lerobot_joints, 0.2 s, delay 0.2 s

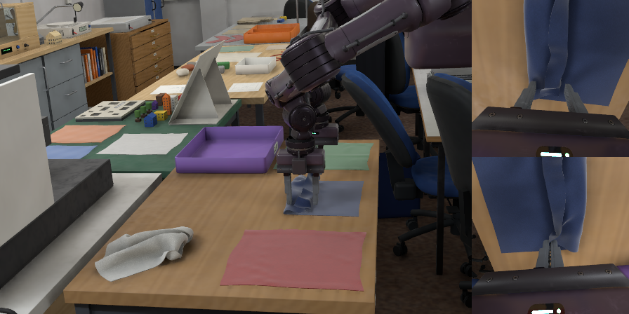R joints 71 30 -106 105 -68 -22 72, 361 -92 43, 0 0 -100, 100 0 0, 2. L joints 66 29 -101 97 -69 -24 66, 383 85 27, 0 0 -100, -100 0 0, 52. Torso joints 838. Base. Camera 183 1648 618, 21 -93 -29, -98 -20 -7
{"right_j1.pos": 71.2, "right_j2.pos": 30.4, "right_j3.pos": -106.2, "right_j4.pos": 104.6, "right_j5.pos": -68.4, "right_j6.pos": -22.3, "right_j7.pos": 72.1, "right_grip.pos": 2, "left_j1.pos": 66.0, "left_j2.pos": 28.7, "left_j3.pos": -100.9, "left_j4.pos": 97.4, "left_j5.pos": -69.4, "left_j6.pos": -24.0, "left_j7.pos": 66.3, "left_grip.pos": 47, "t1.pos": 837.7, "forward.pos": 0.0, "left.pos": 0.0, "turn_left.pos": 0.0}

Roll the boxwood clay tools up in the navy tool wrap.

{"right_j1.pos": 71.2, "right_j2.pos": 30.4, "right_j3.pos": -106.2, "right_j4.pos": 104.6, "right_j5.pos": -68.4, "right_j6.pos": -22.3, "right_j7.pos": 72.1, "right_grip.pos": 0, "left_j1.pos": 65.6, "left_j2.pos": 29.0, "left_j3.pos": -101.0, "left_j4.pos": 98.5, "left_j5.pos": -69.5, "left_j6.pos": -24.6, "left_j7.pos": 67.1, "left_grip.pos": 37, "t1.pos": 837.7, "forward.pos": 0.0, "left.pos": 0.0, "turn_left.pos": 0.0}
